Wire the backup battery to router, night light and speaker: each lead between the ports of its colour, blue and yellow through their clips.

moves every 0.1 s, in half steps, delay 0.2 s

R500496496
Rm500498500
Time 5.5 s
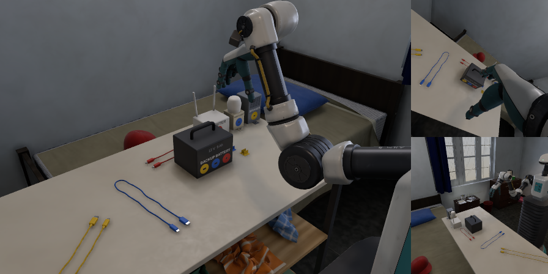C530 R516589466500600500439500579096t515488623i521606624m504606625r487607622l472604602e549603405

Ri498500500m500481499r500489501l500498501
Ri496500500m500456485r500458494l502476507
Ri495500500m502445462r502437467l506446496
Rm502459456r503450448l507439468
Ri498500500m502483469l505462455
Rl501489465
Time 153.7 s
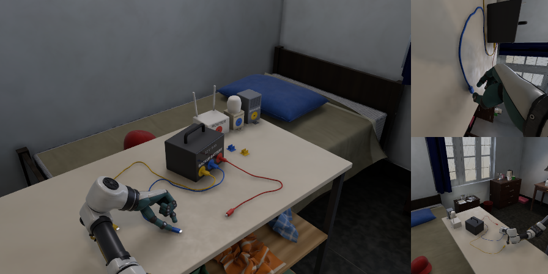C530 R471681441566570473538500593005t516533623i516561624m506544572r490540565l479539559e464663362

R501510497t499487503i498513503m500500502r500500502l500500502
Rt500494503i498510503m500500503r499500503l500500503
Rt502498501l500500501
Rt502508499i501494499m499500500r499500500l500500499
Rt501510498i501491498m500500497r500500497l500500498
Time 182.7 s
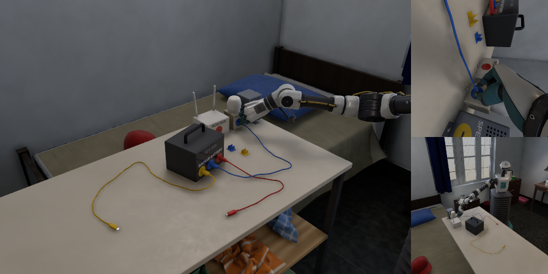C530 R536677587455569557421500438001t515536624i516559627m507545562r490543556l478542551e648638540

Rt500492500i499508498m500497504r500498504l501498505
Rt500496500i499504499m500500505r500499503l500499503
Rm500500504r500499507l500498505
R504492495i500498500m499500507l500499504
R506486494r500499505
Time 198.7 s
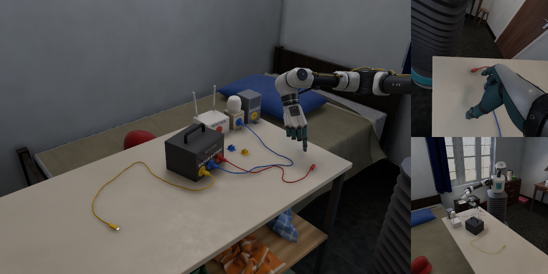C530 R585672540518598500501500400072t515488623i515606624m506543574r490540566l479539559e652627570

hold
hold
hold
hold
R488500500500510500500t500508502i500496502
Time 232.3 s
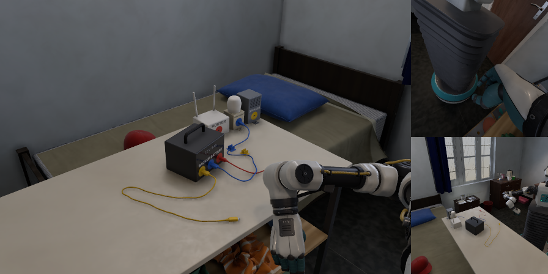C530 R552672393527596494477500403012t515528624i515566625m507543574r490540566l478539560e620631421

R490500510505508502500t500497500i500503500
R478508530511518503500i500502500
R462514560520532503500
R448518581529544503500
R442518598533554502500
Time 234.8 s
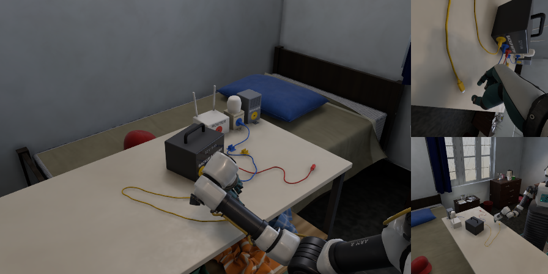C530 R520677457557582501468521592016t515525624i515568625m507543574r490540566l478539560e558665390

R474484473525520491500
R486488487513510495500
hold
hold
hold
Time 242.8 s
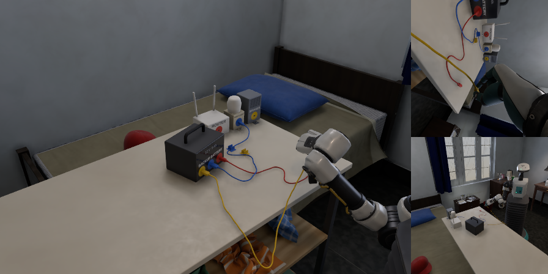C530 R586658496552567553428500570002t515536624i516559625m507545563r490543556l478541551e629679434

B481456515
B482458514
B482459514
B483461513
B484464512
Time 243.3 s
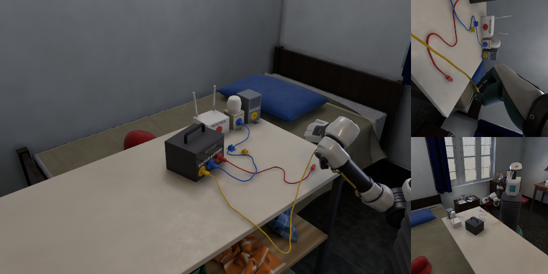C530 R595658513548567556424500565002t515535624i516559625m507545563r490543556l478541551e642679454

B485467511
B487470511
B488472510
B489475509
B490478508
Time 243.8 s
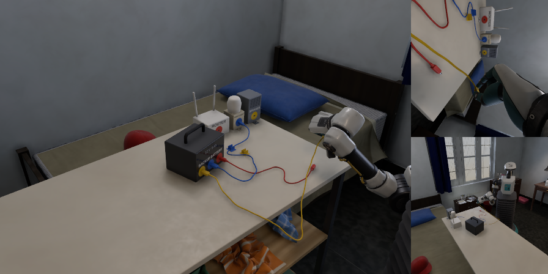C530 R602658527546567558421500562002t515535624i516559625m507545563r490543556l478541551e651679470

B491481506
B493484505
B495488504
B496492503
B498495502
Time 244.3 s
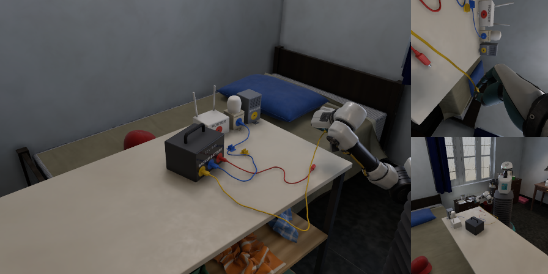C530 R606658536544567559420500559002t515535624i516559625m507545563r490543556l478541551e656679481

hold
hold
hold
hold
hold
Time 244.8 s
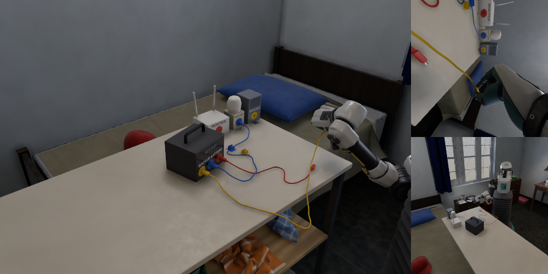C530 R606658537544567560419500559002t515535624i516559625m507545563r490543556l478541551e657679483

R490494510500492500500
R473494522500482500500
R452490542500468500500
R437488560499454503500
R428490573499446503500t502508498m499500501
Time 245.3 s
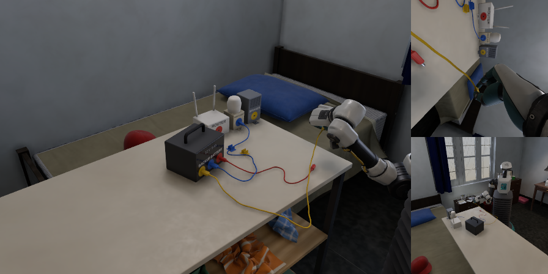C530 R603657540540567562416500554002t515535624i516559625m507545563r490543556l478541551e657678486

R428496578499442503500t502511497i501491498
R440502574498444501500t503513496i502489497m499500500
R454510566498448501500t502514495i502487495m500500499
R461514562499450503500t502514495i502485494
R461516562499450503500t502515494i502484494
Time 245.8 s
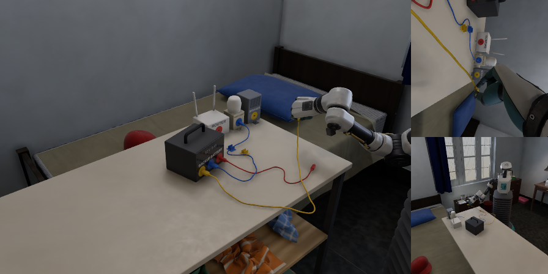C530 R585657558509568573401500512001t515537624i516560625m506545563r490543556l478541551e669667520

R460518565498448501500
R462518564498450501500
R468514558498456501500
R470512553499462503500
R471510552501464502500
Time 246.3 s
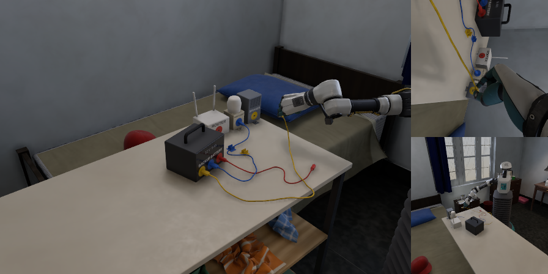C530 R573662575478568570405501469000t516537624i516559625m506545563r490543556l478541551e686636547

R471510555501468502500
R469510556500470500500
R469510544500476500500
R477506529501486502500
R487502514501494502500t501513496i502487496
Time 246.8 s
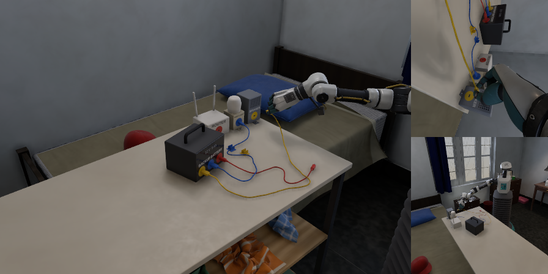C530 R564666589458568560418500443000t516537623i516559625m506545563r490543556l478541551e678636547

Rt500507498i501492498l500501499
Rt500506498i501494498
hold
Rm500500501l501499501
hold
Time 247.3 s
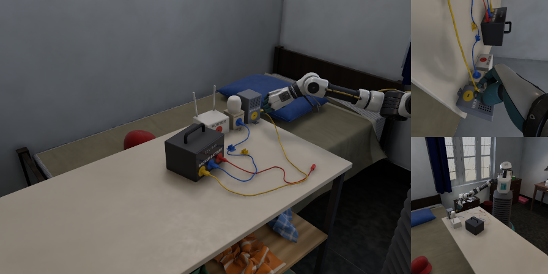C530 R560667594454568557422499437001t515536624i516560625m506545563r490543556l478542551e671639545

hold
R501494497
hold
R500500500
R496508502
R492520507
R490530510502498499500
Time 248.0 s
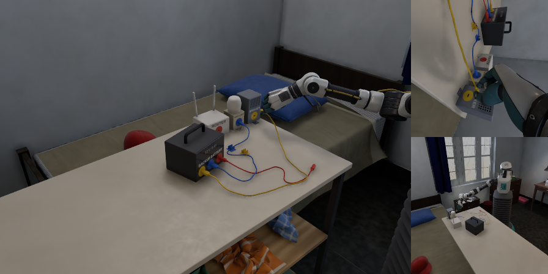C530 R560668594454568557422500437001t515536624i516560625m506545563r490543556l479541551e670639544

R487534514
R487530514503498501500
R489518513
R491508512
R491500509
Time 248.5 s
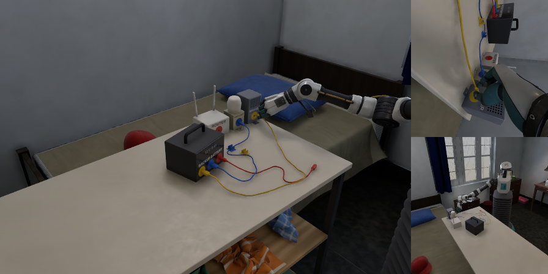C530 R557676597453568557423500436001t515536624i516560625m506545563r490543556l479541551e662644540

R494496506
R496496505i501492497
Rt499508498i501490497
R501496502t500510497i502488496
Rt499512496i502487496m500500499
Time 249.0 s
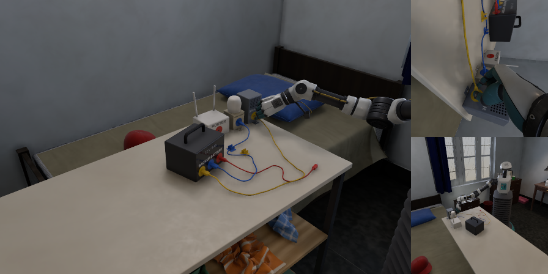C530 R555677600453567557423500436001t516536623i516560625m506545563r490543556l479541551e657643539

Rt500514495i503486495l500501500
R500494500t500515495i503484495
hold
Ri502484494
Rt499515495
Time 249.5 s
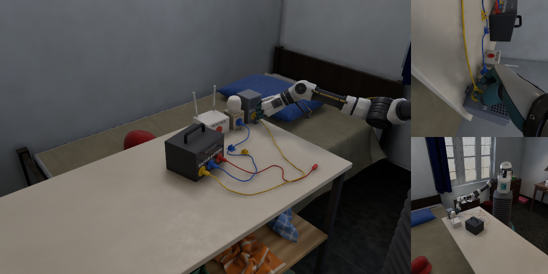C530 R555677600453567557423500436000t516537624i517559625m506545563r490543556l478542551e656643539

hold
hold
Rt500519493i502481493
Rt501527488i504474487m500500501
Rt501528487i505472486
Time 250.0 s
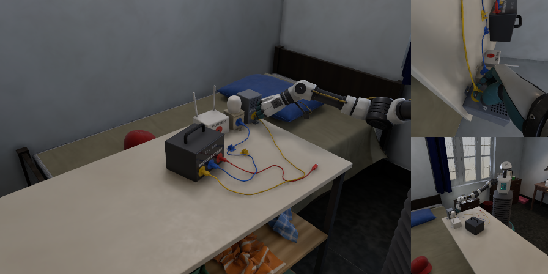C530 R554677600453567557423500436000t516536624i517559625m506545562r490543556l478542551e656643539

Rt501528487i506471486
Rm500501500
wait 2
R501494502
R500494504
R499494507
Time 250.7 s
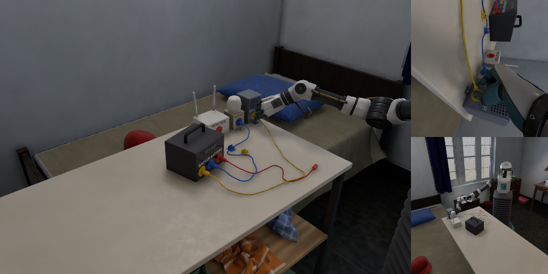C530 R554677600453567557423500436000t517537624i516559625m506545563r490543556l478542551e656643539

R498494508
hold
hold
hold
Rt499527487i506470485
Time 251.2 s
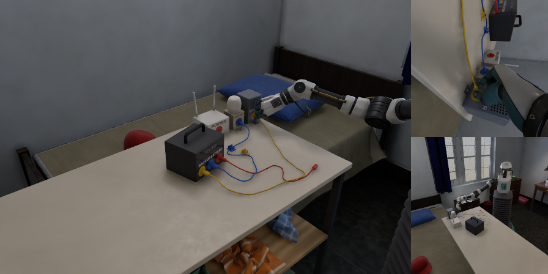C530 R554677600453568557423500436000t517538623i516559625m506545563r490543556l478542551e655643538

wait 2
R498496508t499529487i506469484
R497496511t499529486i506468483
R497496511
R495496512
hold
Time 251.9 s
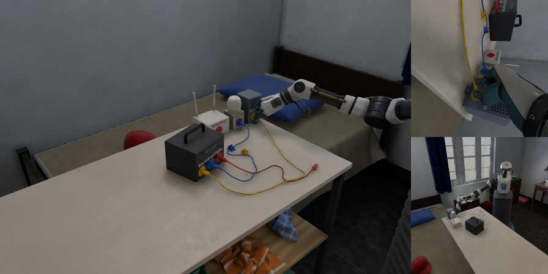C530 R554677601453568557423500436000t517538623i516559625m506545563r490543556l478542551e654643538

hold
Rt502530485i505469484
hold
hold
R500498504
R504498500
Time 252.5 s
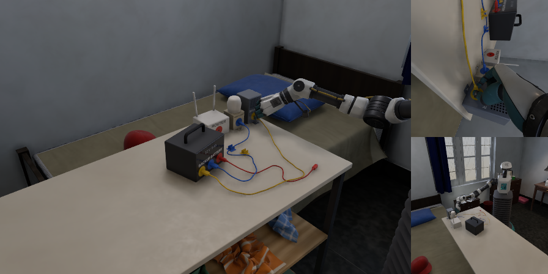C530 R554677602453568557423500436000t518538623i517559625m506545563r490543556l478542551e653642538

R506498494
R507498492
hold
hold
hold
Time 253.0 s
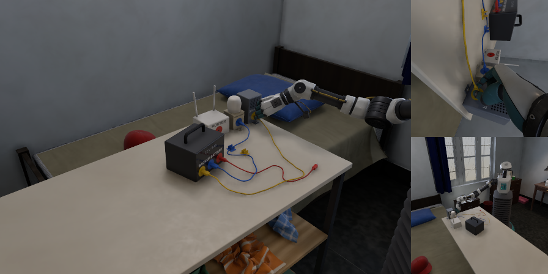C530 R554677601453567557423500436000t517538623i516559625m506545563r490543556l478542551e655643539

hold
hold
Rt501516494i502483493
Rt501500500i500499500
Rt500498500i500502500
Rt500496500i500504500
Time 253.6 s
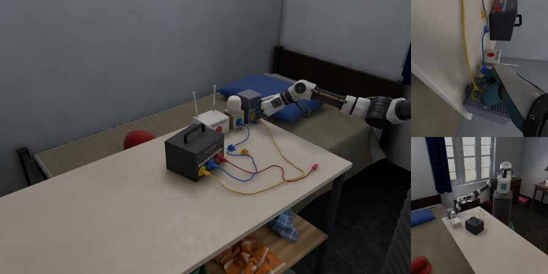C530 R554678601453567557423500436000t516537624i516559625m506545563r490543556l478542551e656643539

Rt500493500i500506500m500500502r500499502l500499501
Rt500493500i500506500m500498507r500500504l501498505
Rt499495500i499502500m500499504r500499504l500499503
Rm500499507r500498506l501498505
R504490495m500500505r500498505l500499504
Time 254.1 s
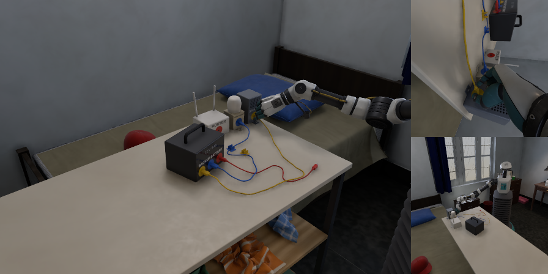C530 R555678601453567557423500436012t516529624i516567626m507544567r490543559l479540554e656643539

R506484494m500500505r500499504
R510474490l500500502
R514464483r500500502
R517458477t500500501m500500501
R517462477
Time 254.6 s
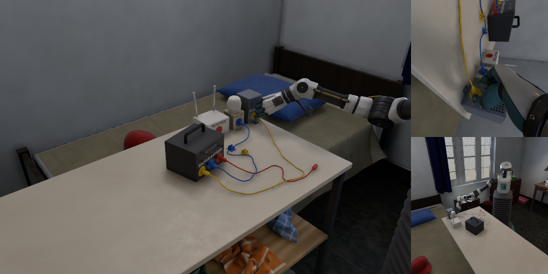C530 R556675600453567557423500436012t515528624i515566625m507544573r490540565l478539559e658643540

R513472482
hold
R503494496
hold
hold
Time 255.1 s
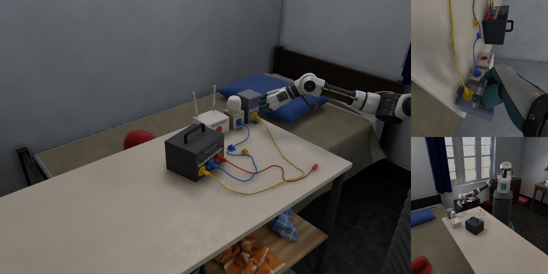C530 R559668596453567557423500436012t515528625i515566625m507544574r490540566l478539559e666641543

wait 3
R503494496
hold
hold
R503496496
hold
hold
R500496479494502494500
R498498455486506487500
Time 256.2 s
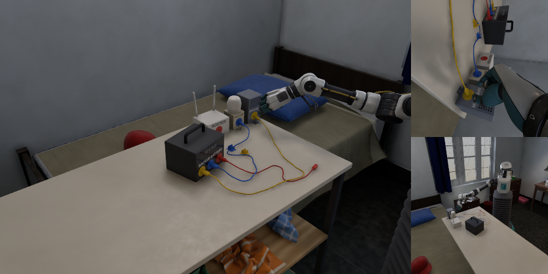C530 R559668596453567557423500436012t515528625i515566625m507544574r490540566l478539559e667641543

R495500421471510477500
R493504392460514469500
R491506375453518464500
R490508369449520462500
R490508369448520462500
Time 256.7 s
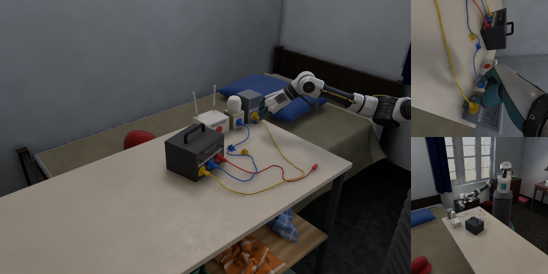C530 R558670581467582546419501441012t515528625i515566625m507544574r490540566l478539559e662644540

R492508368446520463500
R493508374446520468500
R495508387451518472500
R498508412461514478500
R498506442474508487500
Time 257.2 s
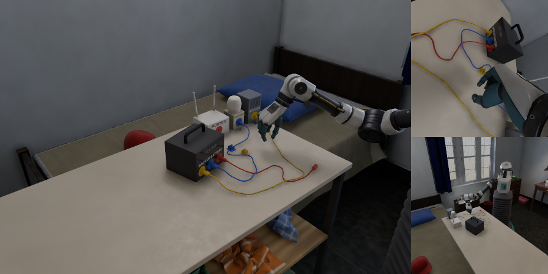C530 R558674547503600506411505455012t515528625i515566625m507544574r490540566l478539559e645651527

R500502470487504493500
hold
hold
hold
hold
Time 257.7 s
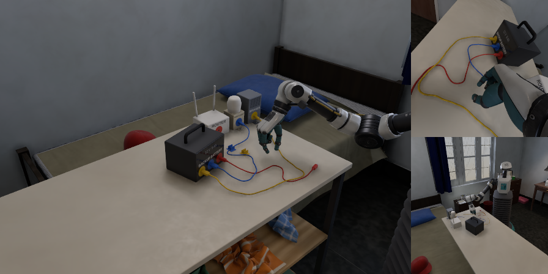C530 R558676533514598485409507460012t515528625i515566625m507544574r490540566l478539559e641653523

hold
R500498500
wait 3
Rt500499500i500502500
Rt499491501i499512502
Rt499477502i499526502
Rt500467499i500533498
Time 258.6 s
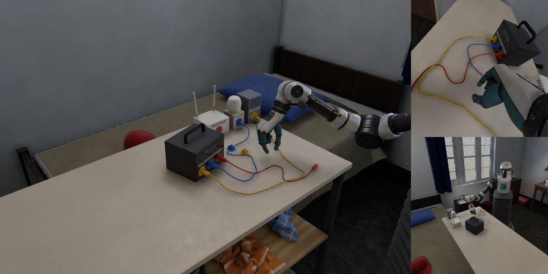C530 R557676533514598485409507460012t515528625i515566625m507544574r490540566l478539559e641653523

Rt500470497i501526496
Rt501481496
hold
hold
Rt500499500
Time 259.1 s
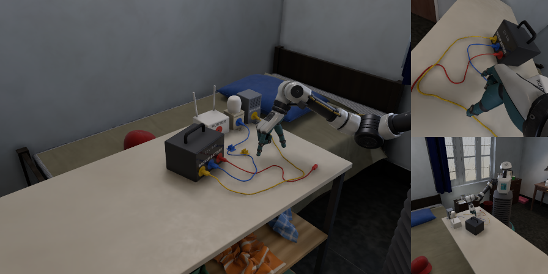C530 R557676533514598485409507460069t515491624i515604624m507544574r490540566l478539559e641653523

hold
hold
R505496497t500515502i500491502
R508496498t500512502i500489502
R511498496499500503500t500512500i500487500
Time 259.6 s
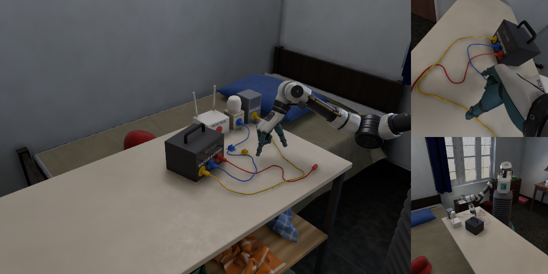C530 R557676533514598485409507460072t515488623i515605624m507544574r490540566l478539559e641653523

R515498494t500508496i500489494
R519500494499498503500t500509490i500489489
R520500496499498503500t501512483i501489483
R520500496i501490488
R520500496499500503500t501511491i502490493
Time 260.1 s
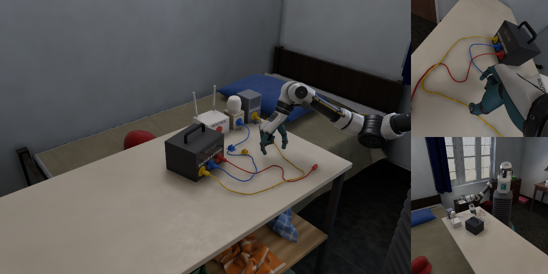C530 R560676532513598485409506460042t515507621i515585620m507544574r490540566l478539559e646654525

R520500496497498504500t500511497i501490499
R519500494t501510499i502488500
R520500496499498503500t501509499i501495500
R519502494t501506500i501495500
R520500496499500503500t500504500i500498500
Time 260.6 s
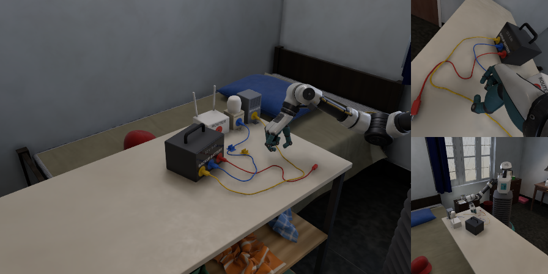C530 R565677532511598484409503458017t517524607i517567608m507544574r490540566l478539559e653654529

R519500494t499495499i500497499
R519500497499498503500t500502497i501492496m500500498r500500498l501500499
R518500495499498503500t500501500i500499500m499500500r499500500l501500500
R514500497t501507498i501495498m500500499r500500498l500500499
R509498495498500501500t500501501i499504502m500500501r500500501l500500501
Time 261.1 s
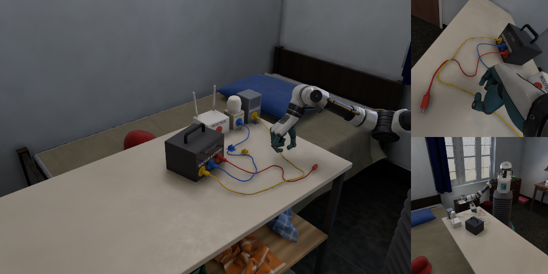C530 R570678531509598483409501458010t517527605i518561606m507544574r490540566l479539559e661653533

R505496497t500500501
hold
hold
hold
R501502497
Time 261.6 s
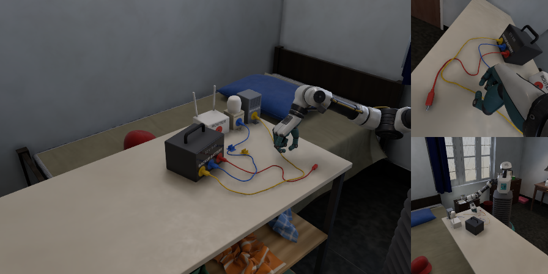C530 R571679531508598482410500457007t517531606i518562608m506544574r490540566l479539560e664652535

R501508497
R501516497
R502520499
R504524498
R503524496
R501518497501498502500
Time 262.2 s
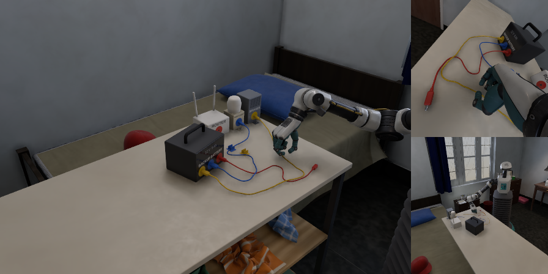C530 R571682531508598482410500457007t517531606i518563608m506544574r490540566l479539560e664654533

R499510498
R502502499
hold
hold
R501496497
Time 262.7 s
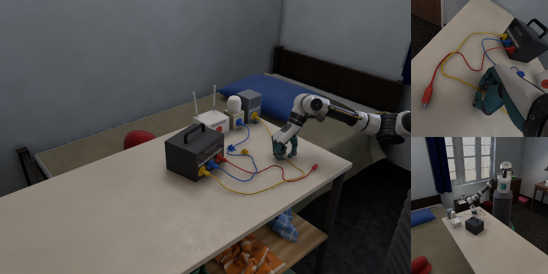C530 R571687531508598483410499457007t517531606i518563608m506544574r490540566l479539560e664656532

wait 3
R502500499
R502502499502502499500
R501504497
R501502497
hold
